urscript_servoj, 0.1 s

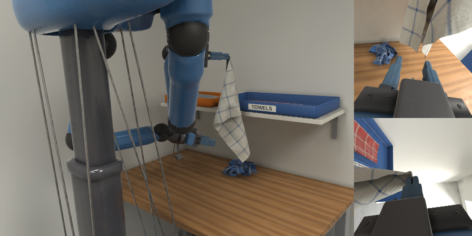R joints -52 32 113 -94 -100 -55, 500 -35 597, 67 -74 -10, 7 -8 99, 2. L joints -32 -25 119 -17 -24 18, 445 20 242, 86 -40 -31, -42 -91 0, 46. Torso joints 763. Camera -565 -805 623, 69 69 -20, 70 -71 -5
servoj([-0.9041, 0.5656, 1.9656, -1.6485, -1.7499, -0.9550]) # right
rq_move(251) # right
servoj([-0.5545, -0.4277, 2.0810, -0.2909, -0.4155, 0.3066]) # left
rq_move(131) # left
set_torso([0.763])

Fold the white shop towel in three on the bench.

servoj([-0.9036, 0.5649, 1.9659, -1.6487, -1.7488, -0.9544]) # right
rq_move(254) # right
servoj([-0.6724, -0.3695, 2.0819, -0.5796, -0.5853, 0.6145]) # left
